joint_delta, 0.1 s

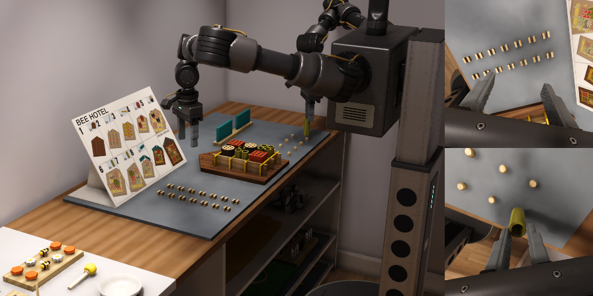R joints 105 45 -124 138 -67 -9 -40, 362 -299 859, 0 0 -100, 61 -79 0, 23. L joints 117 45 -122 105 -74 15 27, 510 361 959, 0 0 -100, 87 -50 0, 68. Torso joints 697. Base. Camera -487 1998 1681, 44 -82 -36, -88 -47 0

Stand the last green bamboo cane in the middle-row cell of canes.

R522414539502496549592494 L499500499497501501497500 B500500500
